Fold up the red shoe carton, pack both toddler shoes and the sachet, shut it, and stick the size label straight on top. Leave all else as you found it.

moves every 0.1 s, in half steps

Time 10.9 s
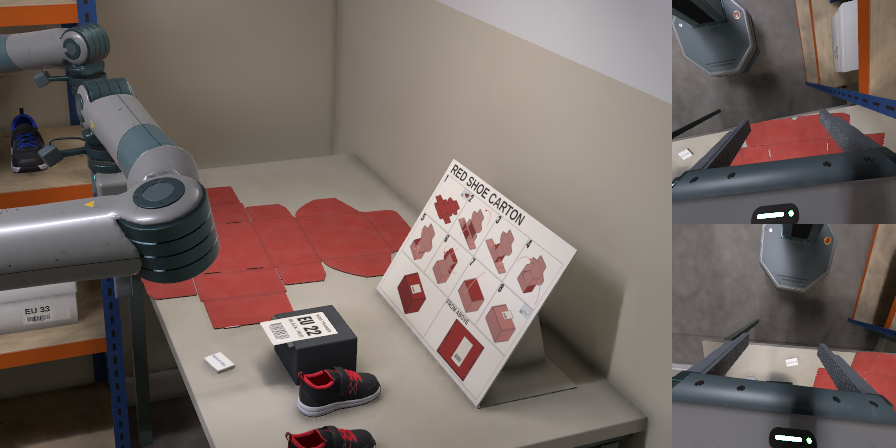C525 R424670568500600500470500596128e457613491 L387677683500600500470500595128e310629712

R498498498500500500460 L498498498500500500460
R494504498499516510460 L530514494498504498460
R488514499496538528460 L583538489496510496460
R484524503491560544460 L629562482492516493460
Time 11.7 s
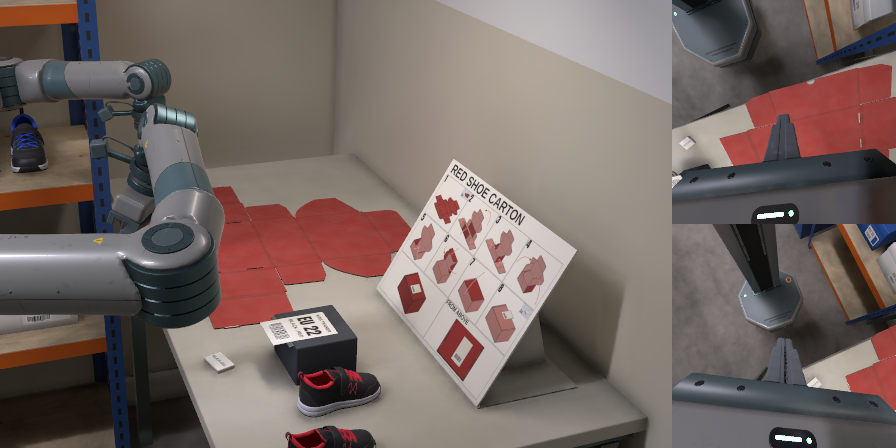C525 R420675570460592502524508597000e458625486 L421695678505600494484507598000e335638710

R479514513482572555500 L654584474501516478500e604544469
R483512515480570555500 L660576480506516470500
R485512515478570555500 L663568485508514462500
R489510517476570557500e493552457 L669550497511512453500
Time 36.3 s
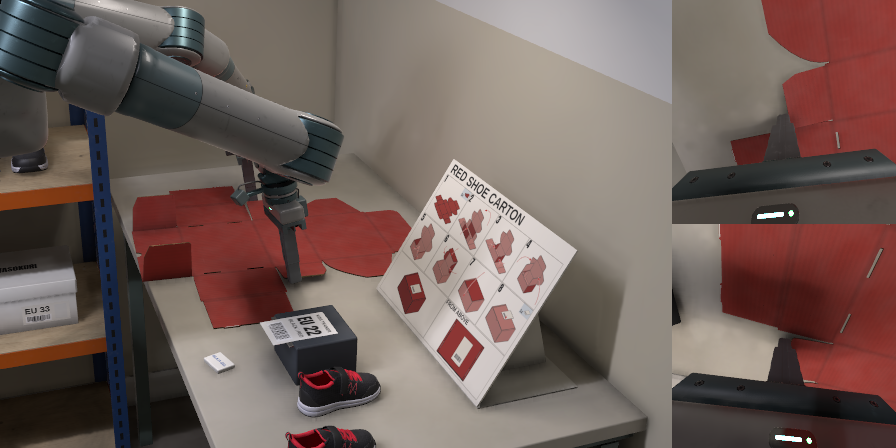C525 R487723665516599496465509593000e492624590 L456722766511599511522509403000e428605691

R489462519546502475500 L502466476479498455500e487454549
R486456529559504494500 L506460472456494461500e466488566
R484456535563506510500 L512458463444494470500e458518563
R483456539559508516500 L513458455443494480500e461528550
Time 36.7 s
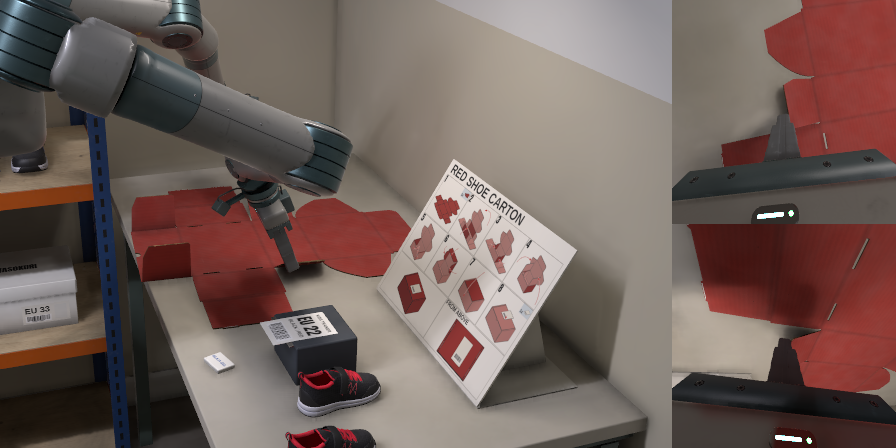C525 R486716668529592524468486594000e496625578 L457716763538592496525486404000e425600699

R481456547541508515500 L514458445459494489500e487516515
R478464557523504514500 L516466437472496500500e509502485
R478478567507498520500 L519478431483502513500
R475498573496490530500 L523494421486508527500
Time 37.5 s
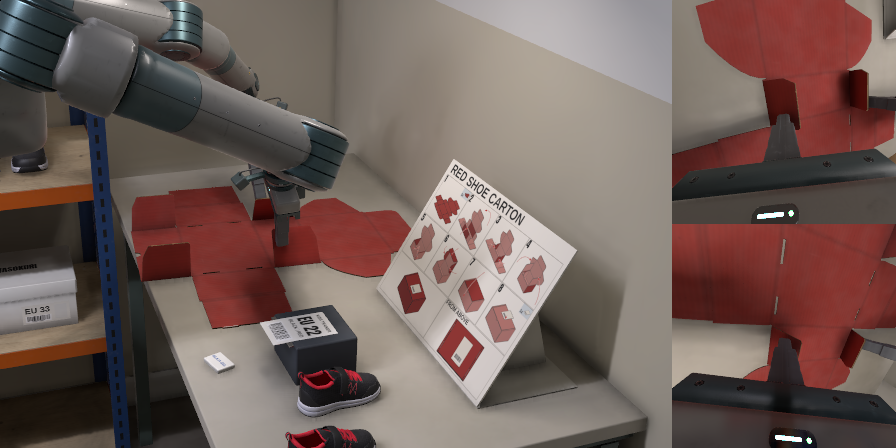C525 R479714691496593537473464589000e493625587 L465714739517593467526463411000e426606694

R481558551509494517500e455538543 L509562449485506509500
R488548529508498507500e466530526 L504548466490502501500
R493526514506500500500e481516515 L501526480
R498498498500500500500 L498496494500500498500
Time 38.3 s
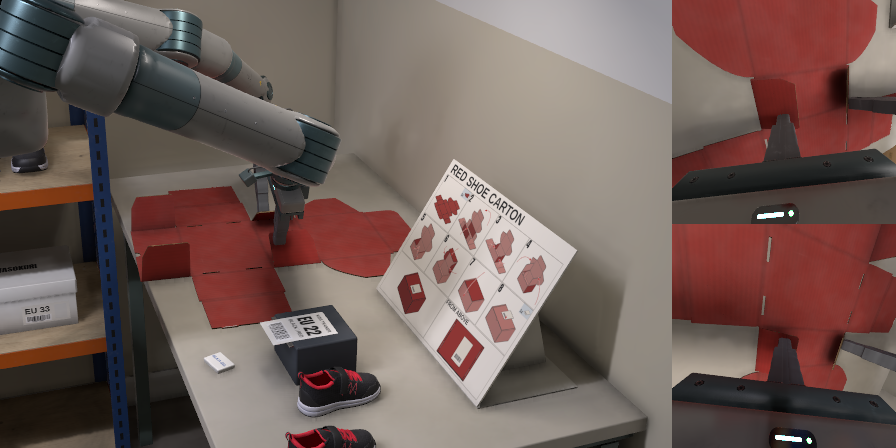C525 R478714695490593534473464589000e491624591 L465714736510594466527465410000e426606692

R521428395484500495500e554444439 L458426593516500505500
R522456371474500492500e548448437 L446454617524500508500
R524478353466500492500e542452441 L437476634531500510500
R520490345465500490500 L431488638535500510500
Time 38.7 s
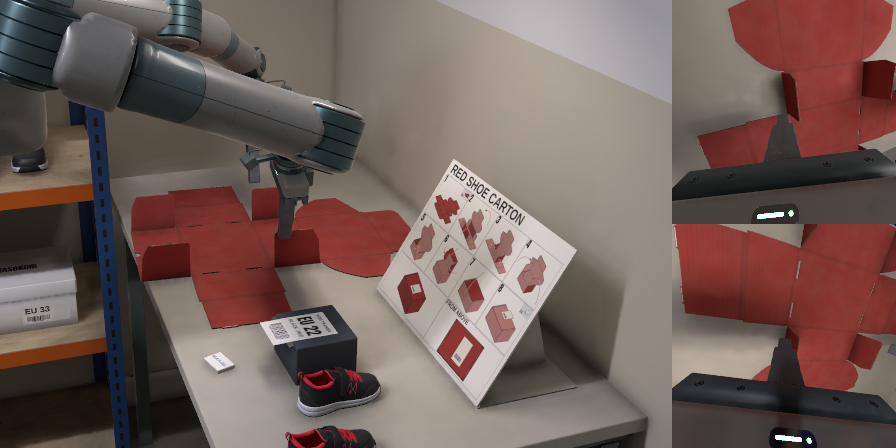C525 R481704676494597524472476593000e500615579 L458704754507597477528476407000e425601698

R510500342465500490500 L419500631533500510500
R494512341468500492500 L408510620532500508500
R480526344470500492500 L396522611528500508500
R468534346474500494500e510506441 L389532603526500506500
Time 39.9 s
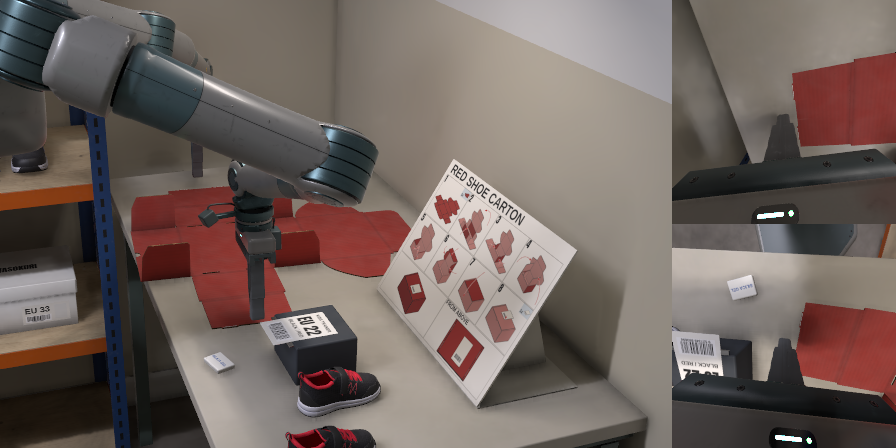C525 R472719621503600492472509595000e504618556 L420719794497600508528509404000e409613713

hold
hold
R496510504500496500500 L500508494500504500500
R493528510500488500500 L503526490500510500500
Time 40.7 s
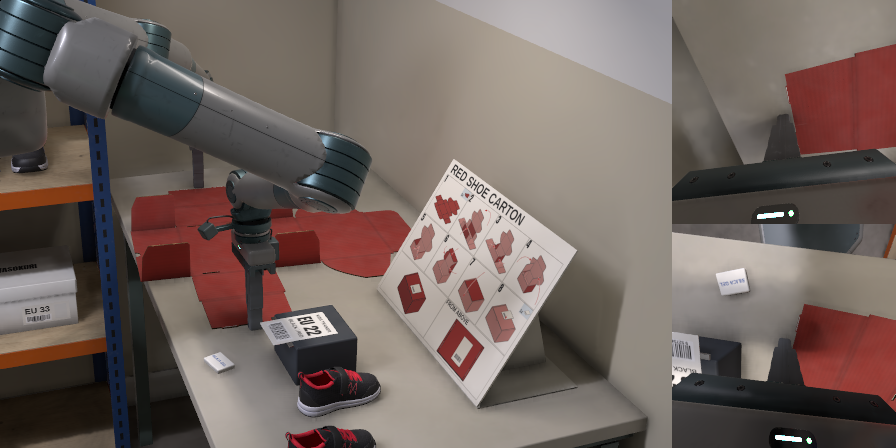C525 R470726624503600492465509593000e502622560 L420725793498600509522509403000e407618713

R495502510e499498516 L501500486
R495498512 L503500482
R495490510502500496500 L503492484500500494500
R496478506505498488500 L503480488503502488500
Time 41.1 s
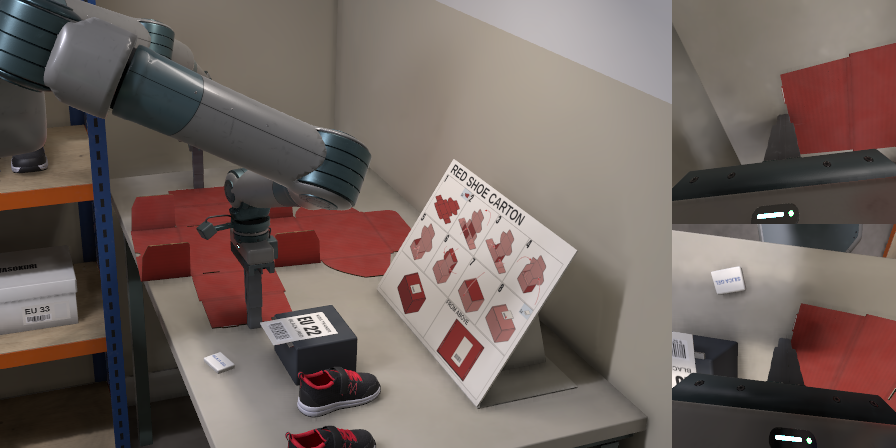C525 R470726625504600492465509593000e501622562 L421725791499600509522509403000e409617711

R496468504510496473500 L503468490506502470500
R496462506517496455500 L503460488509504454500
R493456512517496453500 L503454484513504451500
R491450519511498459500 L503450480515502461500e531440492
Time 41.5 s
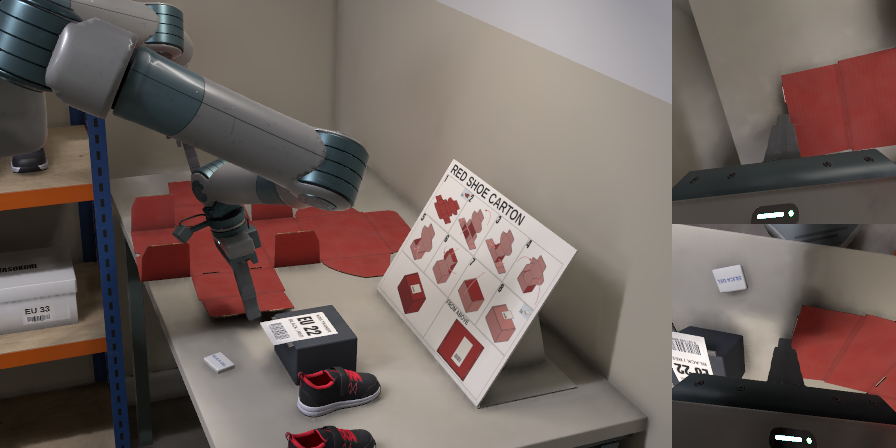C525 R470719625527596499465511593000e501623564 L421719790523596515523510403000e415609709

R490444527502500472500 L506446474515500479500e540446475
R490442531493504484500 L510444467514498493500
R488444535490506495500e494476566 L511446461510494503500
R485446539490510505500 L513448455505490510500
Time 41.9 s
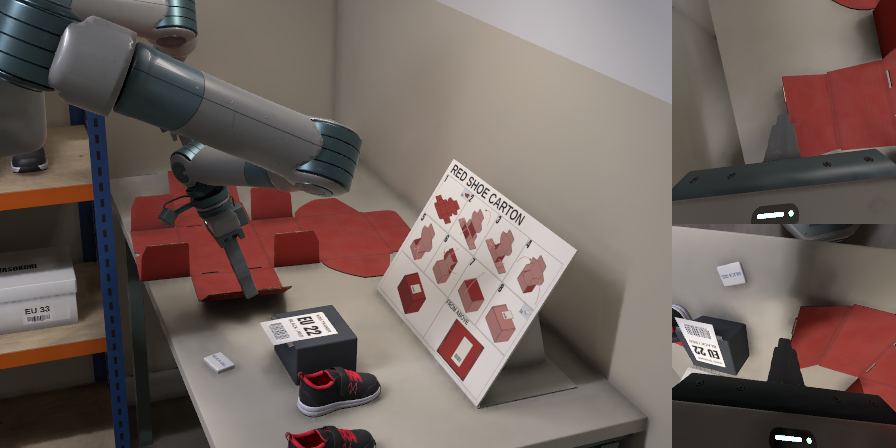C525 R469711629536593495468517593000e499622574 L422711787527593524525517405000e422600703

R485456541505510522500 L515456453485490515500
R483466543524506538500 L515466453459494517500
R485478543543502549500 L515478453437498518500
R485486547551500553500e529494368 L513488451427502517500
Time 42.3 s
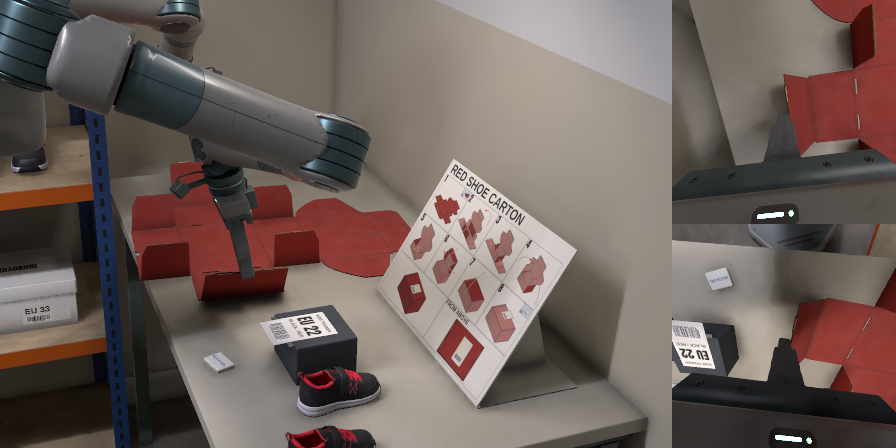C525 R466705637515599505471499596000e502618569 L425704778517598504528499404000e424593702

R482494557549498549500e515504389 L512498443433502516500
R482496567541496543500e505508430 L512500435445504514500
R477486573530496528500e499508478 L515486425461502509500
R477466573521498517500 L519466423476502502500
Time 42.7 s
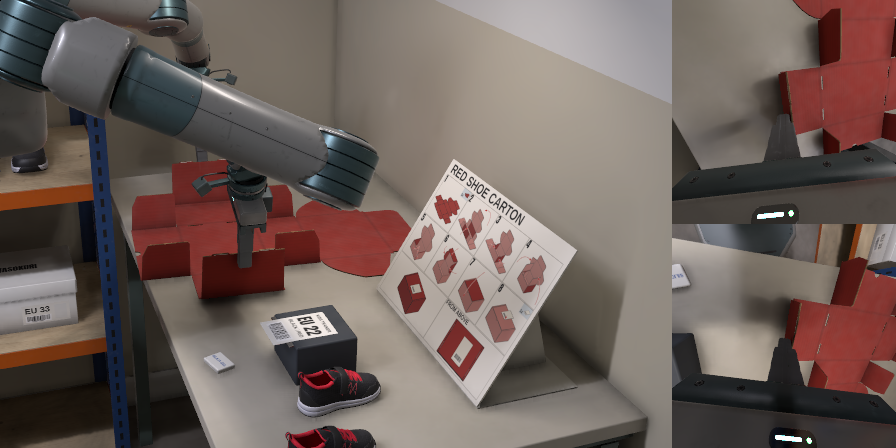C525 R464704646494596526472474592000e504619555 L427705770509596475528474408000e416597712

R475452573516498507500 L521450423484500497500
R475448575512500505500 L523448419488500495500
R473456580512500503500 L524456415488500497500
R472462584514500505500e490500557 L526464413486500497500
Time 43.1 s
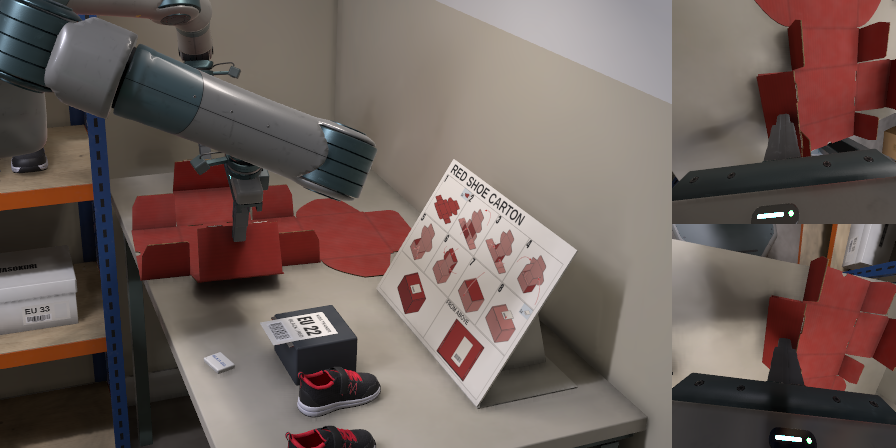C525 R459696661490594534473465590000e503618562 L431696755510594467527465410000e423590705

R470478588514500503500e484508561 L526478411486500497500
R470494588512500503500e480512567 L526494410488500497500
R470512586508500503500 L526510410490500497500
R470524584506500502500 L524524411
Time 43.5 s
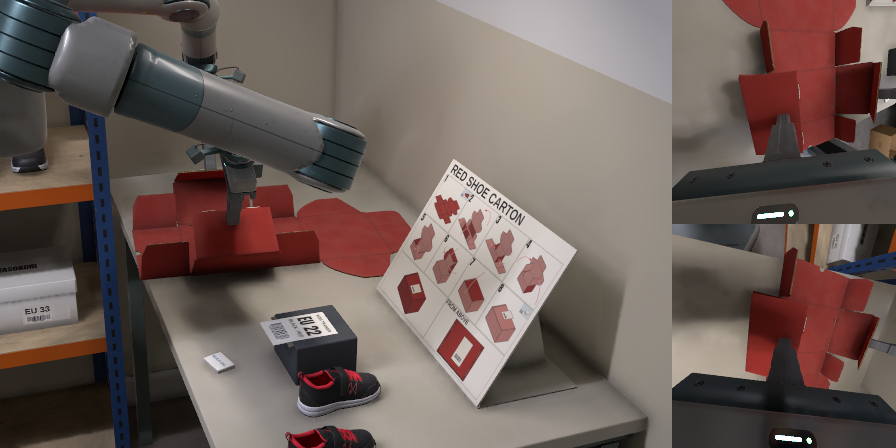C525 R455696676488591539474459588000e500620573 L436695740512591461527459413000e429586696

R473536578 L523538417
R475548573 L521550425
R481544551 L516544445
R488528527 L508526468
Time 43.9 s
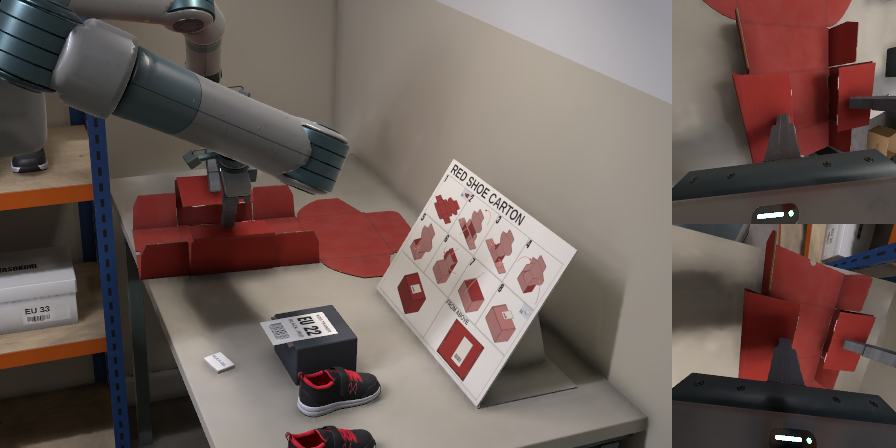C525 R451703687488591540474458587000e494625584 L439703729512591460527458413000e433589688

hold
hold
L498500498
hold
R498510502498500498500 L498510496502502500500
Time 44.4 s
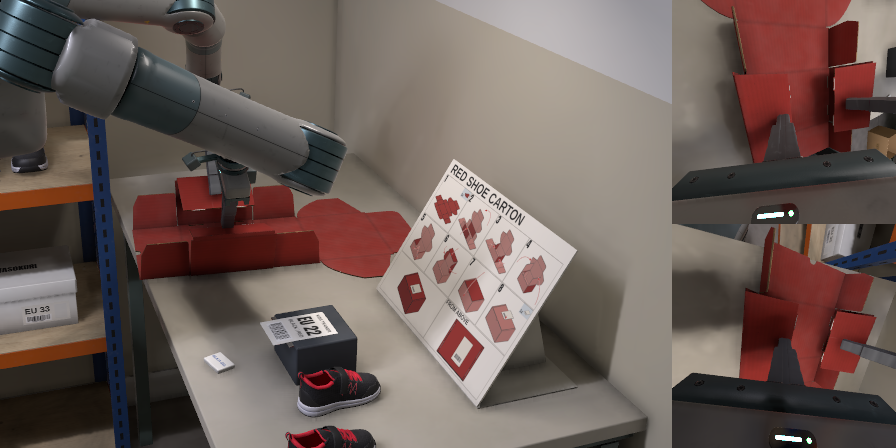C525 R451703688488591540474458587000e493626585 L440703728512591460527458413000e433589687

R495536510494500498500e482508527 L501536490506502500500
R495546510492500497500e478510533 L501546488508498505500
R501508490496500498500e500494506 L496506506501484508500
R508450468502500500500 L488448531495472512500
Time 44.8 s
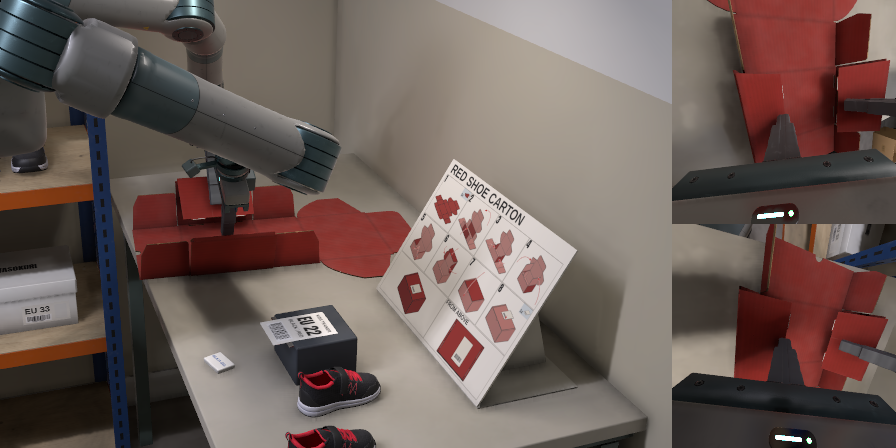C525 R451709689489592537474461588000e491627588 L440709727511592463529461412000e433593685

R515408449506500500500 L483404551491464513500
R516396439 L480396557491458515500
R521410423494500498500e547440451 L478412567501450520500
R526426410480500495500 L473430578510442525500
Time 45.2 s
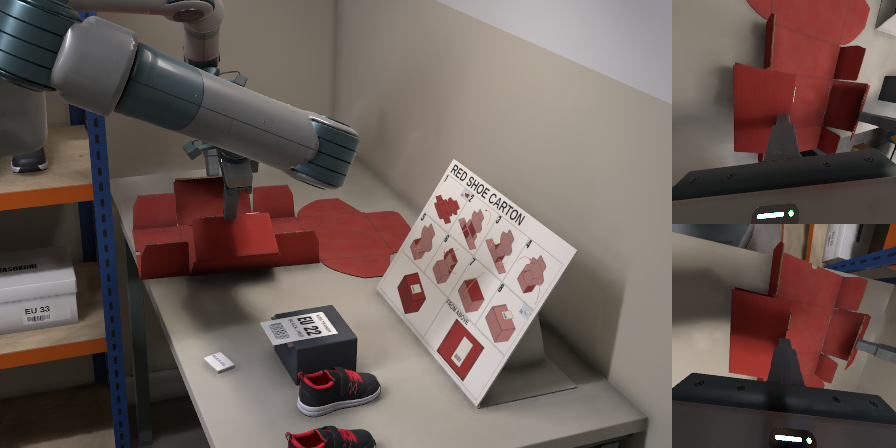C525 R454694679489591539474460588000e498620578 L437693736512592462552462424000e432584691

R527434400468500492500 L472444586518438529500
R523438399463496490500 L470450584520436529500
R510442412461490485500 L469454572524436526500
R498452442465476484500 L466456556527436524500
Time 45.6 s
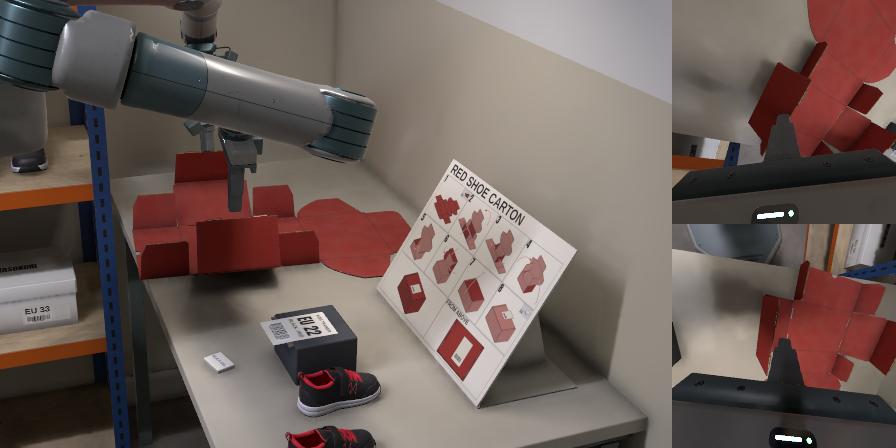C525 R458683664494597522471478593000e504608576 L432684751508597476581480445000e432579691

R485470485479458485500 L461462538528436524500
R478488525495442488500 L457472519526436526500
R475502548507432490500e487482549 L450486493520436531500
R476504557513428491500 L444498470514436535500
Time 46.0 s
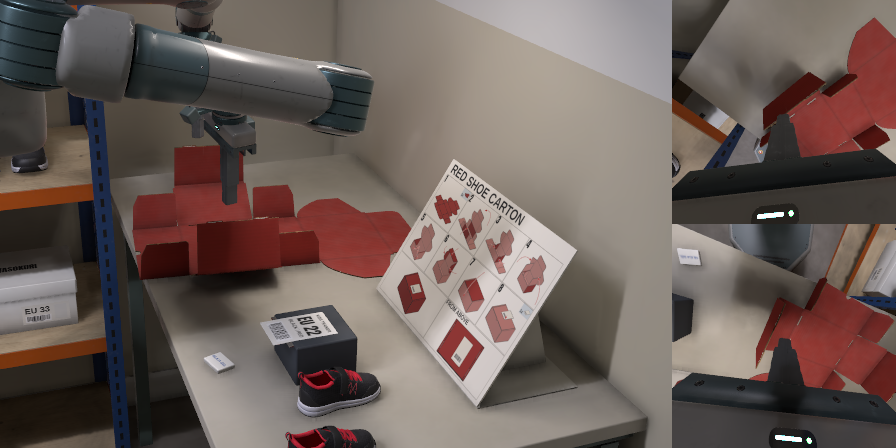C525 R455680663497599513448488585000e503602585 L427680755501600491596497474000e436578682

R476504561515428491500 L439504456512436537500e517518449
R476508561512428493500 L437506452510434537500e513498461
R478520563509430491500 L437504450510434535500e507472478
R480534563505428490500 L437504450510434535500e504472494
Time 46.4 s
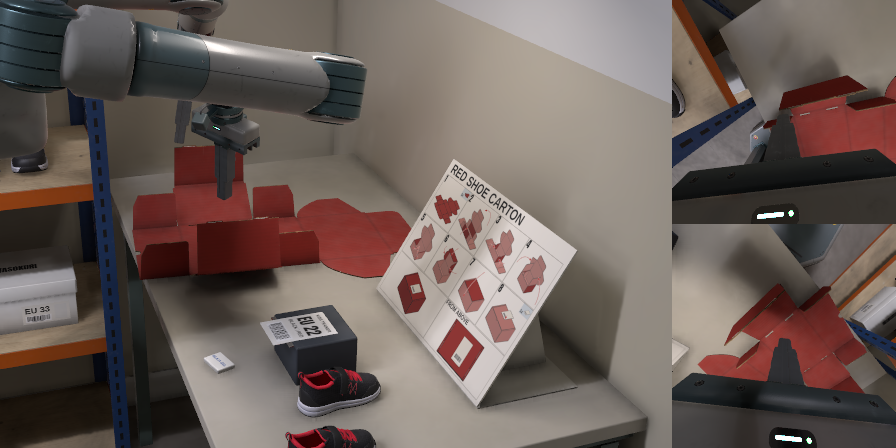C525 R452681674495598518418486555000e500601593 L417680749483598495598518512000e438578675

R480546565501428488500 L437504452510436537500e502482500
R482556565499428488500 L441510454510436535500e500498502
R482560565499428486500 L454518461514434525500e500506506
R484560565499428486500 L466526468519432517500e500510506
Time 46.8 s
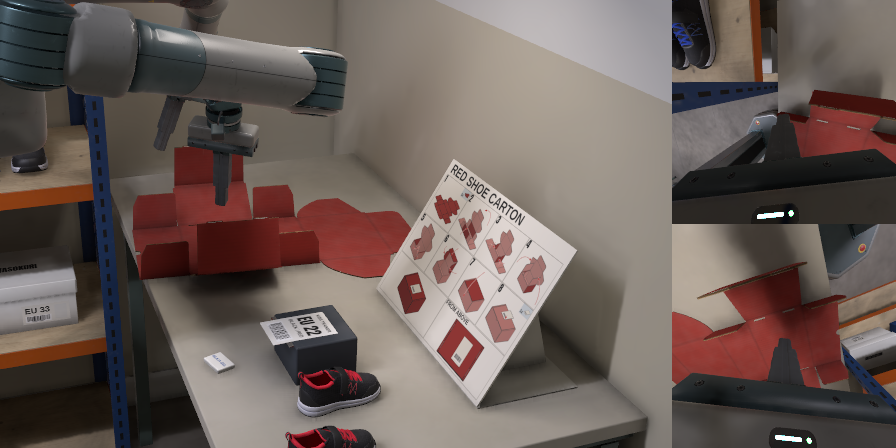C525 R449691686494599515401492511000e493602605 L406682740465593490578535552000e438575674

R484560565499428486500 L476532470525430512500e500510504
R486554559499436486500 L478534470525430510500
R489536539499456490500 L478534472528430508500e500518500
L478536472528430508500e500516500
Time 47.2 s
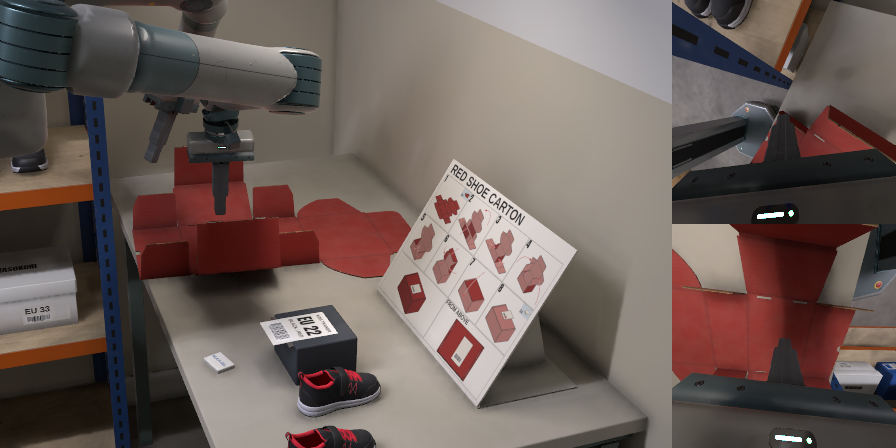C525 R446700696496599512403499474000e483605616 L402688736464593489548529583000e439577673

L478536472528430508500e497514508
L480536471528430508500e498518506
L480534473528430508500e500518502
L480536471526432508500e500520498
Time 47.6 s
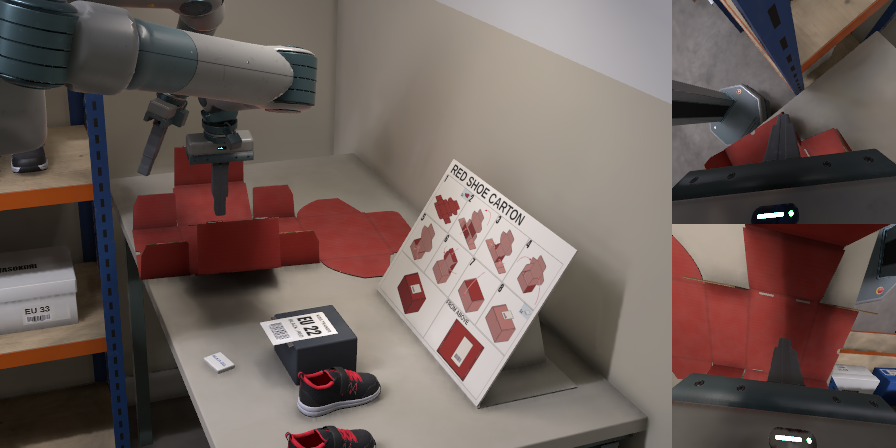C525 R446701697496599512404500471000e482605617 L399694732464593489510515598000e438578674

L478536472526432508500e500522498
L482528475524438508500e498520502
L487520483516458505500
hold
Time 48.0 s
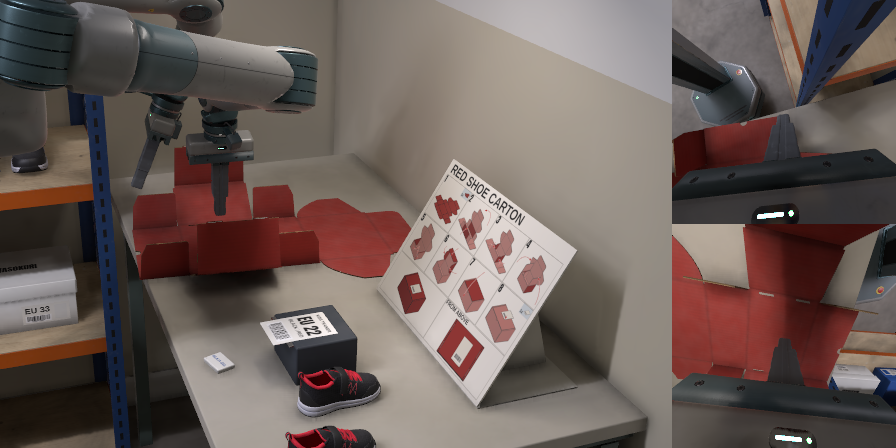C525 R446701697496599512404500471000e482605617 L396700728464592489474501596000e438581674

L496502496504494500500
hold
hold
hold
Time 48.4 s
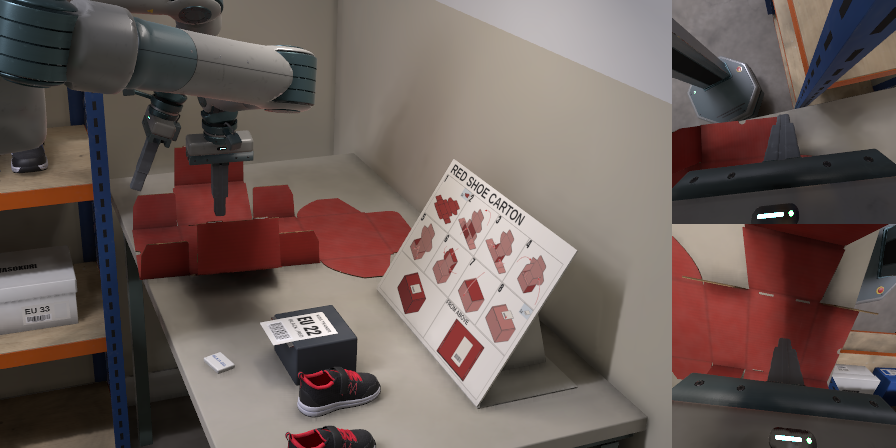C525 R446701697496599512404500471000e482605617 L396701727464593489471500596000e438581673

hold
hold
R500498496 L500498498
hold
hold
L500498498
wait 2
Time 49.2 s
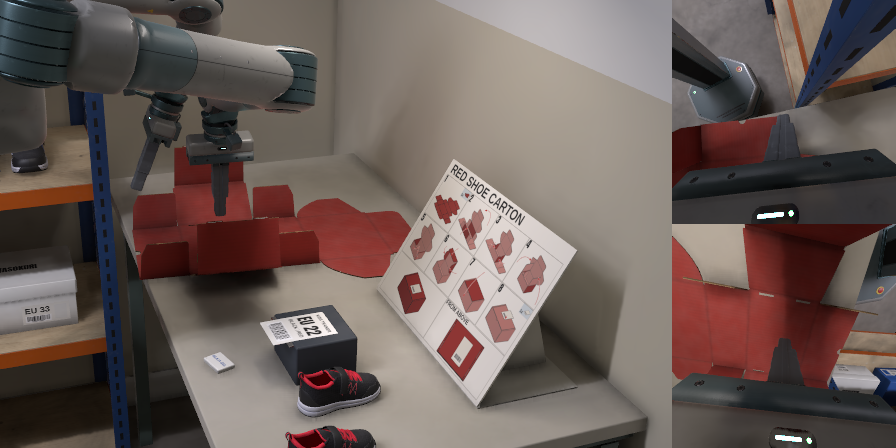C525 R446701697496599512404500471000e482605616 L396701727464593489471500596000e438581673

R500540506500502500540 L500518500500500500532
R501580514500504500540 L500538500500502498500
R501612518500504500540 L502556500
R501610520500504500540 L502560500498504498500
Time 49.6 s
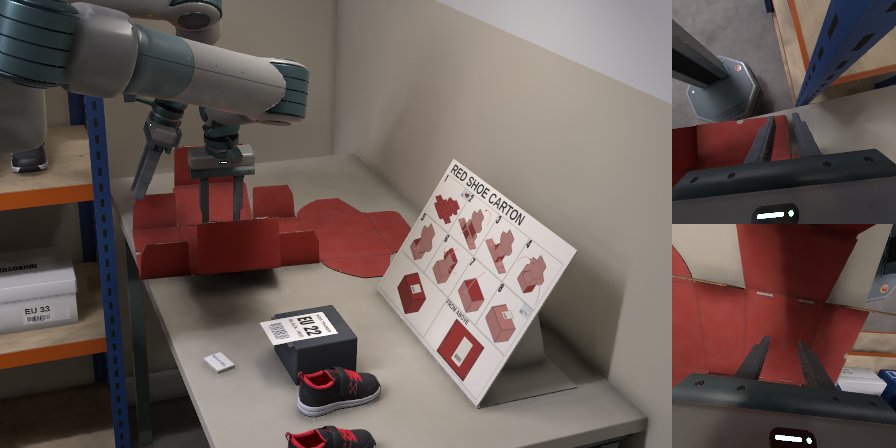C525 R447711699496599511404500473056e478612618 L396706728464593490472500596032e438585674

R499590516e449556515 L504560498
R497568510 L502556498500504500500
R498544504502500498500 L500538496
R498530500 L500518498
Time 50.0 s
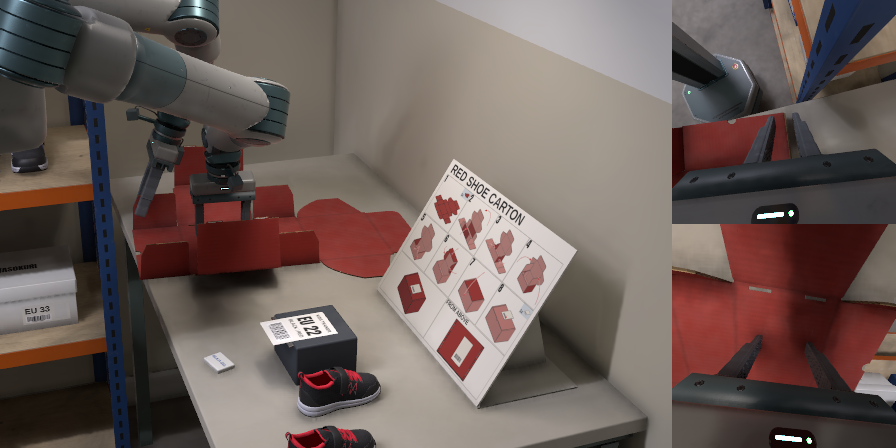C525 R447725701496599511404499474079e470620620 L397715728464593490474501596032e436593676

R500518498
hold
hold
hold
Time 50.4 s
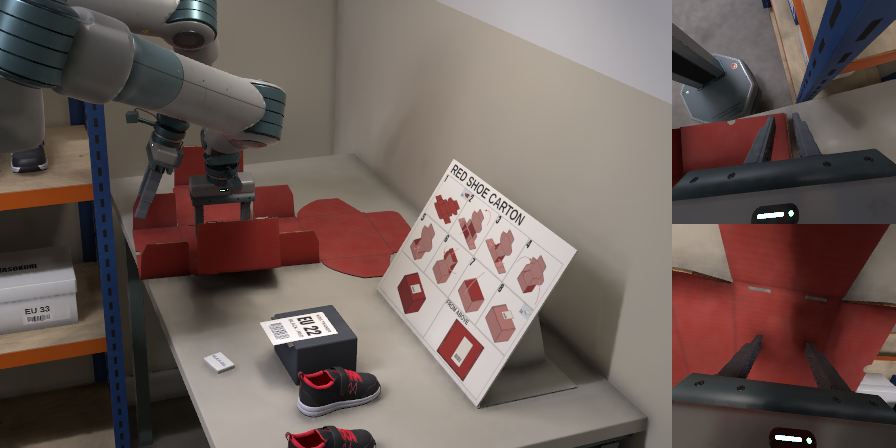C525 R447725701497599512403500474080e470621620 L397716727464593490474500597032e436593676

hold
L500500500
L502500502
hold
hold
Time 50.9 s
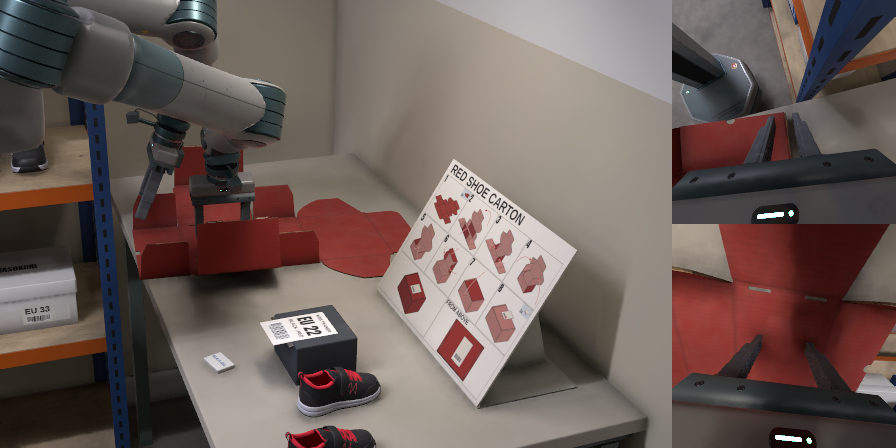C525 R447725701497599511403500474080e470621621 L397716728464593490474500597032e436594676

hold
hold
L500498500500500500497
hold
L500498500500500500497
